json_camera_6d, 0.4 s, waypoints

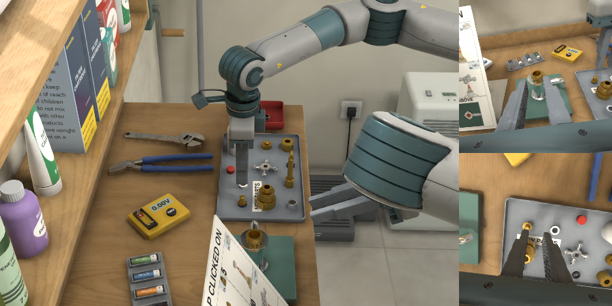R 27 43 1313, 1 78 63, 5 -63 77, 24. L 157 100 1097, -90 31 30, 4 -63 78, 26. Base. Camera 1775, -1 -78 -62
{"right": {"position": [0.027, 0.043, 1.313], "rotation": [-0.999, -0.021, 0.044, 0.048, -0.631, 0.775], "gripper": 0.024}, "left": {"position": [0.157, 0.100, 1.097], "rotation": [-0.431, -0.714, -0.552, 0.043, -0.627, 0.778], "gripper": 0.026}, "base": [0.000, 0.000, 0.000]}

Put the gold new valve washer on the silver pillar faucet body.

{"right": {"position": [0.026, 0.062, 1.303], "rotation": [-0.999, -0.020, 0.041, 0.044, -0.627, 0.778], "gripper": 0.024}, "left": {"position": [0.157, 0.099, 1.098], "rotation": [-0.431, -0.714, -0.552, 0.043, -0.627, 0.778], "gripper": 0.026}, "base": [0.000, 0.000, 0.000]}
